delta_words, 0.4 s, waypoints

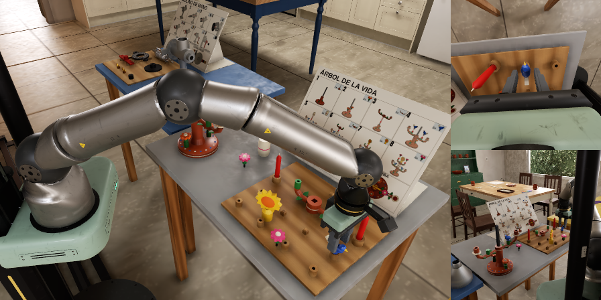R 257 646 500, 0 100 0, -80 0 -60, 34. Base. Camera 1514, 0 60 80, 100 1 0

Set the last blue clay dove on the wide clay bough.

R down 22 close 1 B500500500
